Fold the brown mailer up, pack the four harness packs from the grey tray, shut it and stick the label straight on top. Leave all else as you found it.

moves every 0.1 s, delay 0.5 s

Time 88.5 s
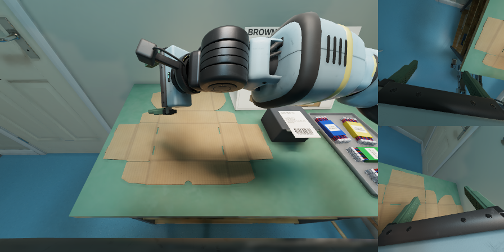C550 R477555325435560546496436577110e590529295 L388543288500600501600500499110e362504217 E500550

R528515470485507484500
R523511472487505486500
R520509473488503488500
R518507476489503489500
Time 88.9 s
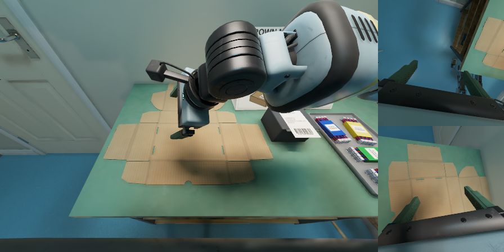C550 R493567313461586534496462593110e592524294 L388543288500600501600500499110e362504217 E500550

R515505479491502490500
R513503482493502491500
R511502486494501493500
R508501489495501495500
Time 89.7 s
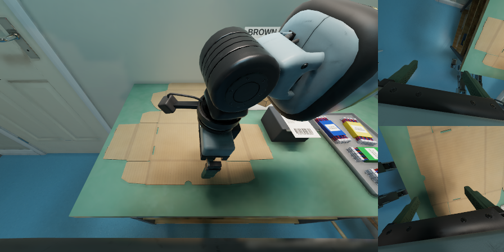C550 R510574292496600506500494600110e590521293 L388543288500600501600500499110e362504217 E500550

hold
hold
L500500501501501499500
L500500503502503497500
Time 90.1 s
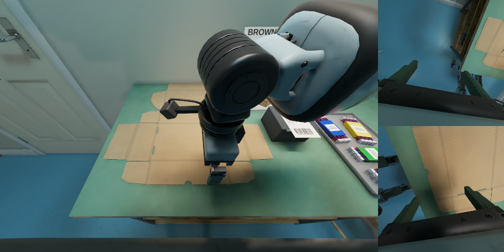C550 R512574290500600503500497600110e589520294 L388543288500600501600500499110e362504217 E500550

L500500504503504495500
L500500506504505494500
L500500508505507493500
L501500510506508492500
L501500511508509490500
L501500513509509489500
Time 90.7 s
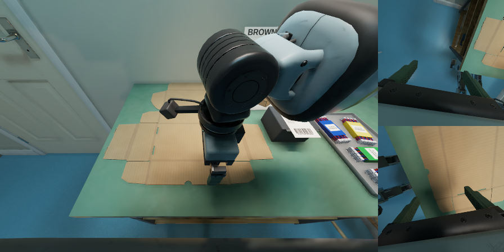C550 R512574290500600502500498600110e589520294 L388543288502600502600498497110e361505217 E500550

L501501515510510489500e493527506
L501502517511510489500e494529507
L501504520511508488500
L501507523510506487500
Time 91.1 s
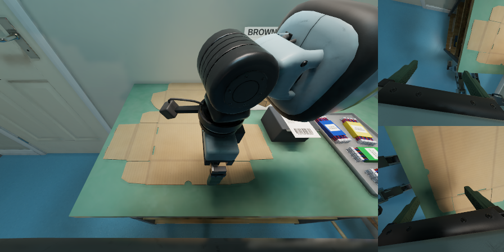C550 R512574290500600502500498600110e589520294 L388543291513599509598488487110e358512217 E500550

L501512527508504487500
L503518531505501487500
L507523535502498487500e505538530
L513528540498496487500e508533532
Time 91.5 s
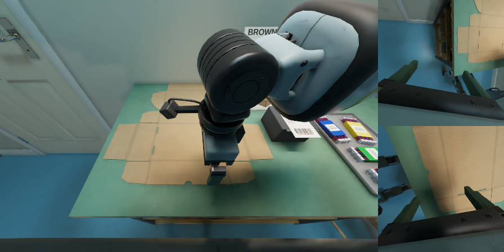C550 R512574290500600502500498600110e589520294 L388543298532593520592475469110e355525219 E500550

L518533542495494489500e512530537
L526535543492493492500e516528542
L532534543490494494500e519520542
L539532543490495497500e522514544
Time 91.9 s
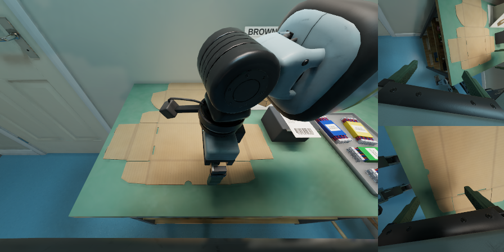C550 R512574290500600503500497600110e589520294 L389550311553580528582460460110e355546231 E500550

L543528541491495500500e525509544
L547525538491496502500e527504543
L550521536492497505500e530498543
L550517533494497507500e532494541
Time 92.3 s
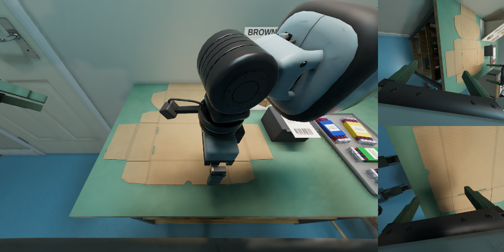C550 R512574290500600503500497600110e589520294 L397562327562574527578446469110e359556244 E500550

R500500500 L549512530495497509500e533488538
L546509527497497511500e533484535
L542506525499497513500e534482531
L538502523500497513500e534479527
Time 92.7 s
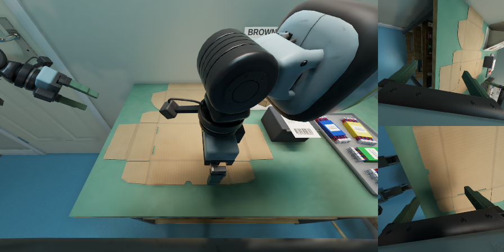C550 R512574290500600502500498600110e589520294 L419576348561577518579441484110e374560269 E500550

L534498520502497513500e532478523
L529496519504497514500e530479518
L525494518505496513500e529478516
L521491516505496512500e527478513
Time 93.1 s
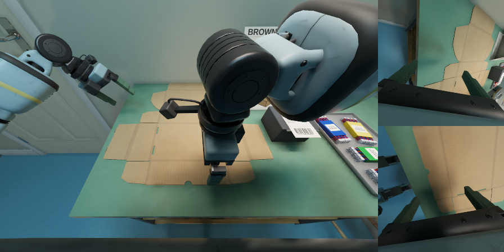C550 R512574290500600502500498600110e589520294 L437580359551585514586450490110e385556281 E500550

L516490514505497512500e525478510
L514489513506497511500e523480508
L511488512506497509500e519484505
L508489510505498507500e516487504
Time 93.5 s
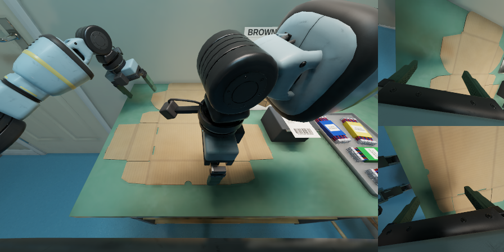C550 R512574290500600502500498600110e589520294 L453580369531593518595469493110e400546292 E500550

L506491507504499506500e512491502
L505493505504499504500e507494501
L503496503503499503500e505494501
hold
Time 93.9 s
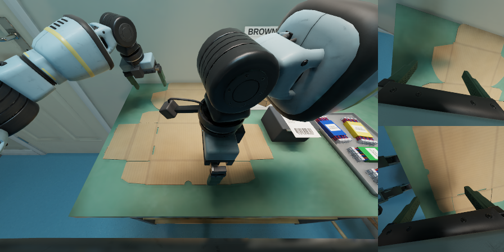C550 R512574290500600502500498600110e589520294 L461576375513595527599487497110e412537297 E500550

L500499501
hold
hold
R500503500500500500495 L500503500500500500492
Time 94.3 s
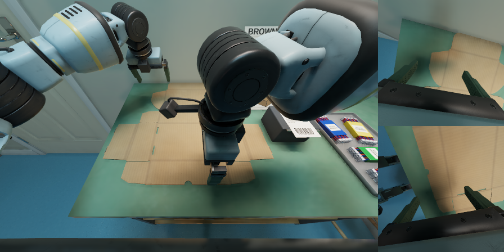C550 R512574289500600502500498600110e589520293 L464571379503594534600497499110e418531298 E500550

R499518500 L500518500
R498535501500500500495 L500535501500500499492
R498542501 L500543502
R498541501 L499541502
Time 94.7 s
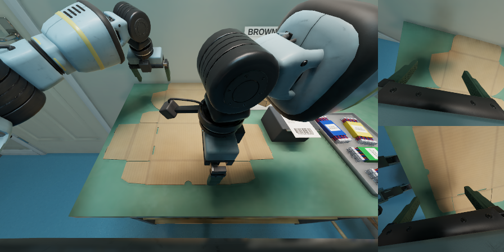C550 R512574290500600502500498600110e589520294 L464571379502594534600498499110e418531298 E500550

R499530500e498515503 L500530501
R499519500e499507501 L500519500e501506501
R500513500 L500513500
R500512500 L500511500500500500500
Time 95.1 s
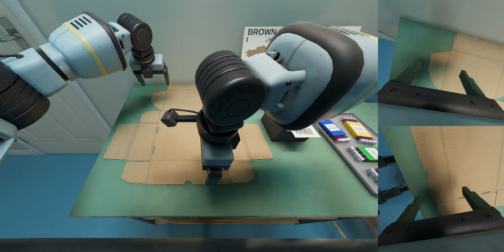C550 R512582290500600502500498600100e588525295 L464579379503594534600497499095e417536298 E500550

R500509500 L500511499
hold
hold
R500507503500501500491 L502507499498501500491
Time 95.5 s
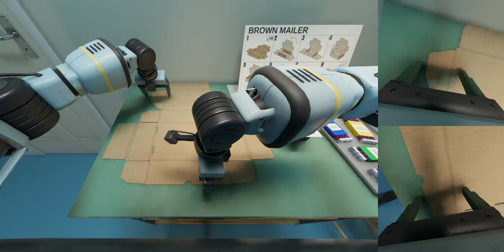C550 R511596290500600502500498600100e587533296 L464593380503594535600497500095e417542298 E500550

R500506505500501500483 L504506499498501500482
R500505507 L506505499
R501505505500500500500 L503505499499500500500
L504504499
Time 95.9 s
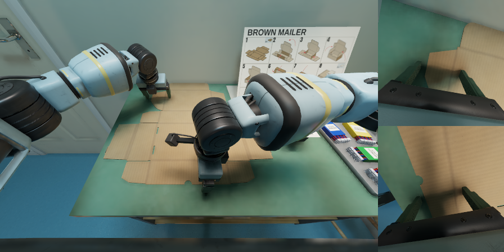C550 R511597290500600502500498600100e587534297 L464594380503594535600497500094e417543299 E500550

L504504499499500501500
R501504505500500500506
R501504505498500500500
R501501505492500500500
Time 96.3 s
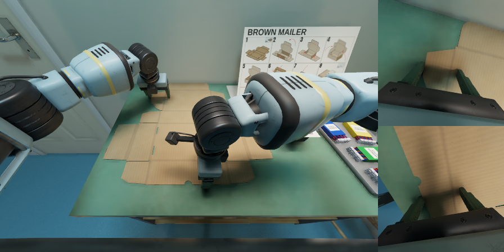C550 R511597291500600503501497600087e588534297 L465594380503594535600497500079e418543299 E500550

R501498505485500500490
R500497506482500500500
R500496507481500501495
R500496507481501501500
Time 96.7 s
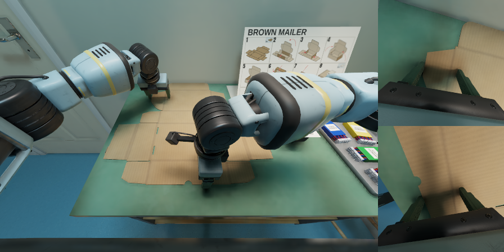C550 R511597291500600502501498600087e588534297 L465594380503594535600497500078e418543299 E500550

R500497507482501500494e494508502
R500497508482501500500
R500498508482501501500
R500499508482501501500
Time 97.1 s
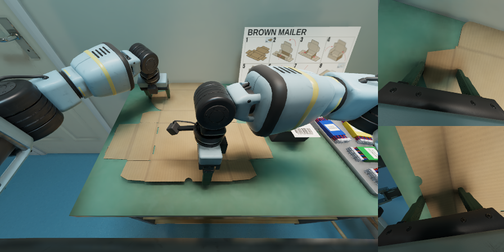C550 R511594292500597478500522597082e588537297 L465594380502594535600497500078e418543299 E500550

R500499508482501500492
R500499508482500500500
R500500509484501500500 L504504499499501502497
R500503506495501500500e495502501 L504502499499501508500
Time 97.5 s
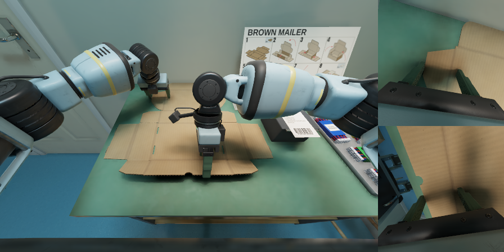C550 R511592293500589455500545589079e586539298 L465594380503594535600497500078e418543299 E500550

R500505502508501500503 L505499499499501515496
R500504499513500500500 L505498499499501518500
R500504499514501501510 L506498499499501518500
R500503499514501501500 L506498499499501518500
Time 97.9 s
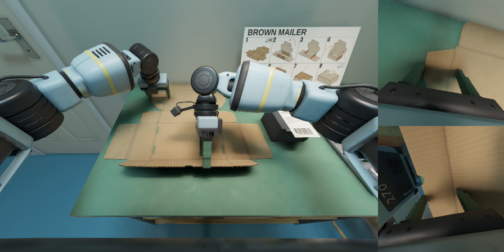C550 R511589295500572430500570572073e580547299 L465594380502594535600498500078e419543299 E500550

R500504500514500500510 L506498499499500519493
R500503498514500500500 L506498499499500519500
R501504498514501500510 L507500499499501518494
R501503496513500500500e506488498 L507499499500502518500
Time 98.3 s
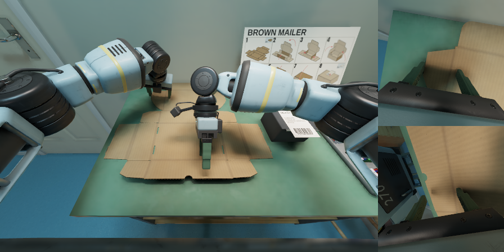C550 R511590294500579438500562579078e582544299 L466592380483592535598519500077e426540301 E500550

R501504496513500500509e505488498 L508500499501502517495
R500504495513500500500 L507499499502503516500
R500504495512500500500 L506499500503504513504
R500502497 L502501500500501502500
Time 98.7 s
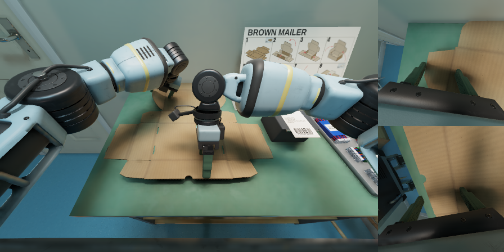C550 R511591292500591458501542591097e586539297 L467589380455582535588548500069e444539301 E500550

R500500499502500500500 L498503500497498490510
L495504500496497484500
L495505500497498482515e471491504
L492504500498499481500e462492503
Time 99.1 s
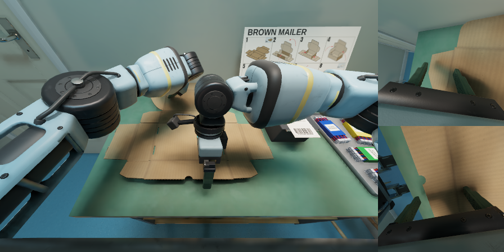C550 R511593290500597474501526597106e588536297 L469588380440570539575566499063e453540299 E500550

L492505499499500480519
L489505500499499480500
L490506500499500482500
L493503500500500489500
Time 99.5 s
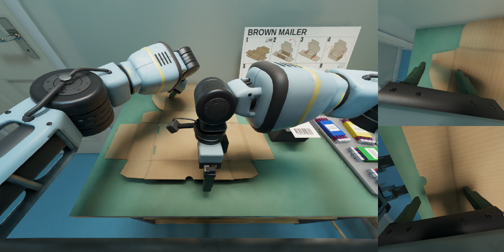C550 R511593289500598478501522598106e588535296 L468588380449578535584554500080e450539300 E500550

hold
hold
hold
L504500500500500492493
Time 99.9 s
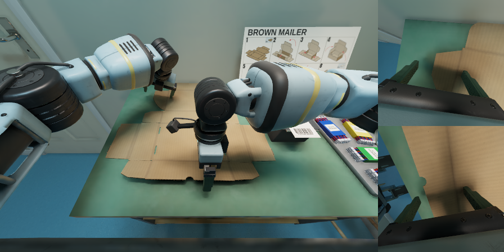C550 R511593289500598478501522598106e588535296 L463590380477591534597525499106e429538300 E500550

L509501501500501485487
L509503501500501484500
L509506501500501486500
L505512500500501491500
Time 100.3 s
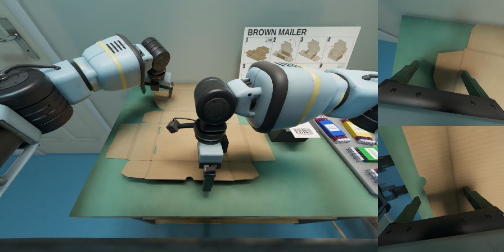C550 R511593289500598478501522598106e588535296 L463590380480592534598521499106e426539300 E500550

L502515500
L500510500
hold
hold
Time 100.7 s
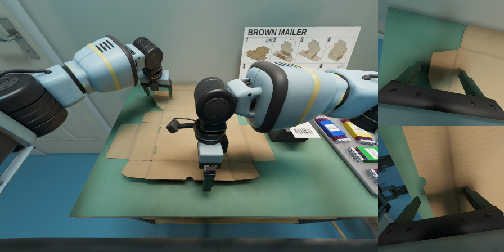C550 R511593289500598478501522598106e588535296 L466591380501594534600500498093e420542299 E500550

L502504500499500500492
L504504500499500500483
L506504500
L503505500
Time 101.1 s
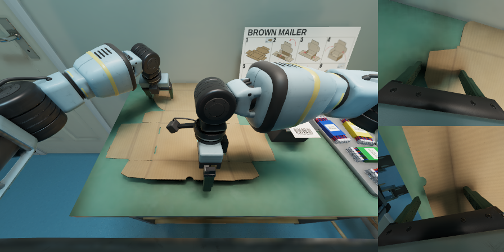C550 R511593289500598478501522598106e588535296 L467595380504594535600497498093e419544299 E500550

L504504500
L503504500500500501500e503497501
hold
L501504500500500502500
L502502500500500508500
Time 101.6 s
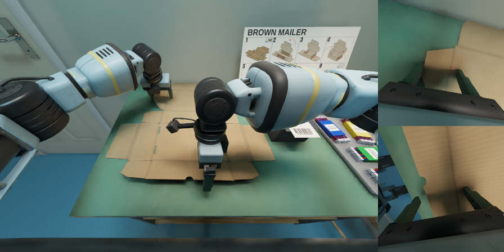C550 R511593289500598478501522598106e588535296 L468595380504594534600497498077e421544299 E500550

L502499500500500515497
L502498500500500519500
L502497500500500520496
L502497500500500520500
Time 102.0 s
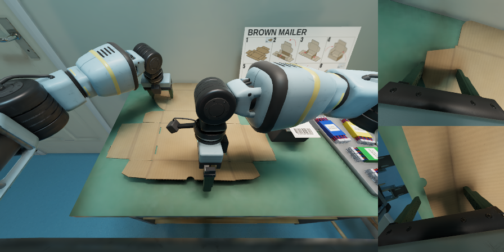C550 R511593289500598478501522598106e588535296 L469594380504594534600497498077e421543299 E500550

L503498500500500519495
L503498501500500519500
L503498500500501519496
L503498500502502519500
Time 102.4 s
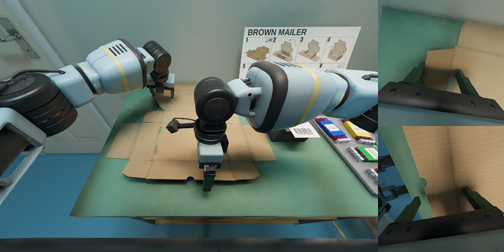C550 R511593289500598478501522598106e588535296 L469593380487593535599514498075e428541301 E500550

L504499500503503518496
L504499500504504517500
L503499500503504514500
L500501500500501503503
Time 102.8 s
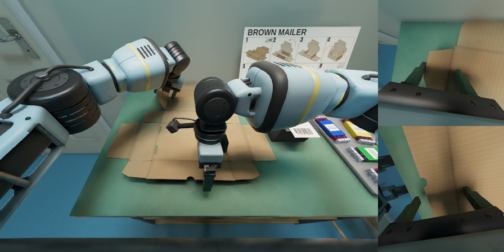C550 R511593289500598478501522598106e588535297 L471590380459584535590544498069e447539300 E500550

L496503500497497491511
L494504500495496484500e481492503
L494505500496497483515
L492504500497499482500
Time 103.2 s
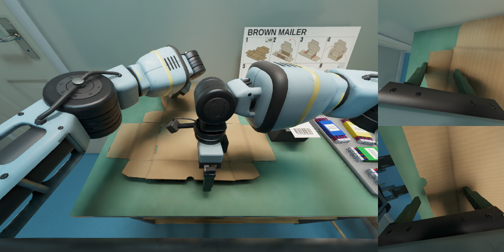C550 R511593289500598478501522598106e588535296 L473588380443572540578563498064e455540299 E500550

L492505500498500481519
L489505500499500481500
L490506500500500482500
L492503501500500489500
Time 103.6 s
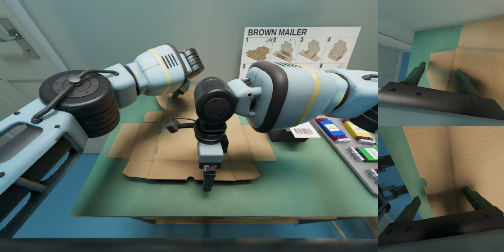C550 R511593289500598478501522598106e588535296 L471588380449577537583556498075e452539300 E500550

L497500500
hold
hold
R500503500 L499502500
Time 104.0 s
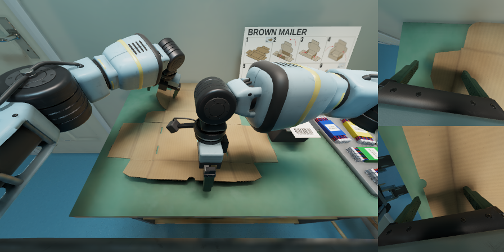C550 R511593289500598478501522598106e588535296 L468589380472590535595531497106e435538301 E500550

R500505500 L500504500
R500505500 L500505500
R499505500 L499504500
R492505498 L490504497500499500500
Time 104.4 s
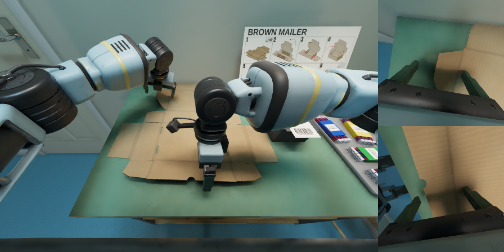C550 R511593289500598478501522598106e588535296 L466590380481592535598521497106e428539300 E500550

R484504496499499500500 L480504494
R478504494498497501500 L473504492499498501500e475499496
R478504493 L471504492e477497496
R479505493498498500500 L473504493499498501500e476499494
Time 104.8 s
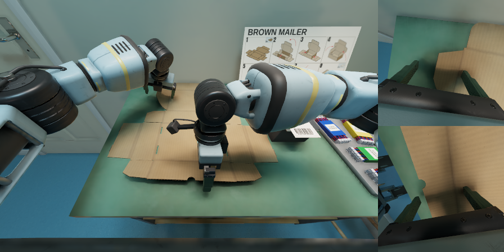C550 R511594289500598479501521598105e588535296 L466591380481592535598521497106e428539301 E500550

R479504493498497500500 L472504493e477499494
R478504493 L472504492499499502500
R480504493 L475504493499498502500
R487500495498498501500 L484501496
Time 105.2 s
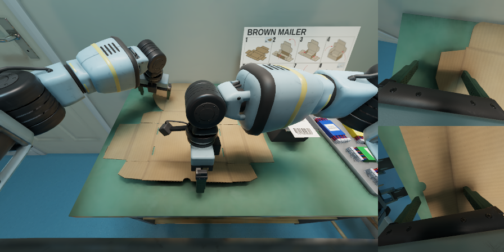C550 R506594288500598480500520598105e583535298 L459591378481592535598520499107e420539300 E500550

R494497498 L492497499
R499497499
R501498499499500500500
hold
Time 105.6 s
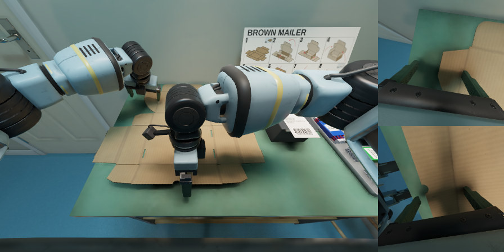C550 R497595286501598480498520598105e574536300 L448591375481592534598520501107e410538297 E500550

hold
R505480505500500501500e508486498 L501499501500501496496
R513463510501501503487 L503499501500502492491
R524468515503503509500 L503500500500502491500
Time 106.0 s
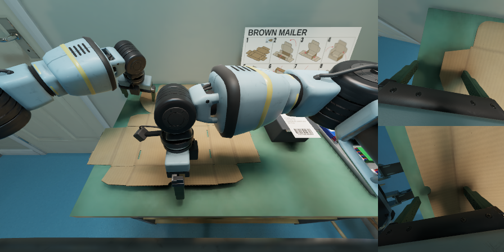C550 R494594285500598479496521598106e571536300 L444591373480592533598521502106e407538295 E500550

R534484518505505516478 L504501500500502490496
R540497521507507520500 L504500502500502490500
R541503521508508522486 L504500501500502490495
R541505520507508522500e575524456 L503500501500502491500
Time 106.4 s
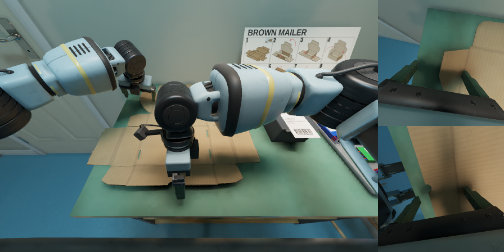C550 R496588286499598479496521598106e575531299 L445590374483593533599517501097e406539295 E500550

R541506520507507522487e566522449 L503500501500503491496
R540508521508507521500 L503501500500502490500e491504496
R537511519507507520500 L503500501500502490495
R525521513505505513500 L503500501500502490500
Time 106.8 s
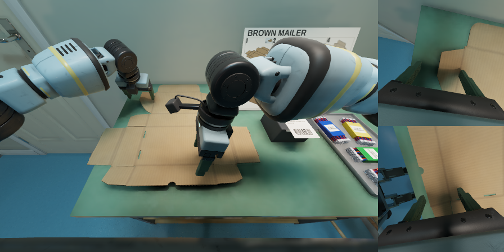C550 R508582293478597487500513599079e597534293 L446591374496594534600504498093e402540293 E500550

R513531507502503507500 L502501501500502490496
R504527503 L502500501500502490500
R501518501500500500497 L503500501500502490483
R500508500 L506498502500499485500
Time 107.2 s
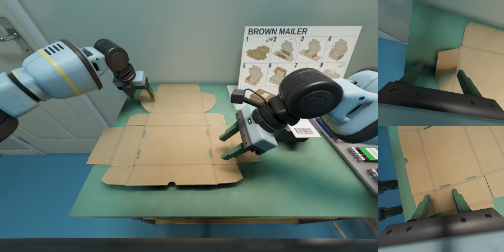C550 R526583302447585502508503600053e626543271 L448590374511594533599490495084e398542291 E500550

R500504500 L507497502499495479479
L508498503498494477500
L509497503498495478481
L507498503499496484500
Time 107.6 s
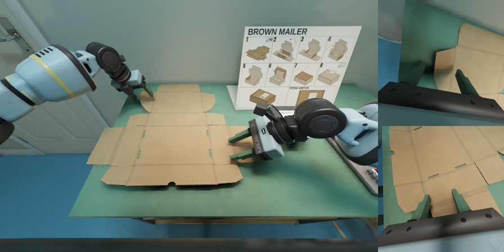C550 R534595306436576508513500599052e634551259 L449590374528590533596473491068e395546289 E500550

L504498502499498490486
L502499501
L502499500500500498487
hold
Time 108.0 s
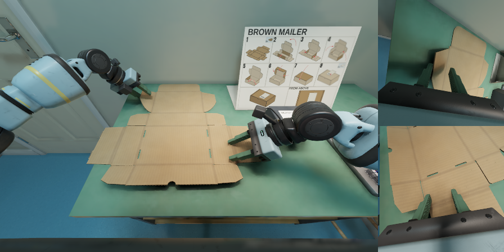C550 R534595306436576508513500599050e634551260 L452588376552579534584446498034e392553287 E500550

hold
hold
L501479493504510502500e497488500
L502457485508520503500e495480500
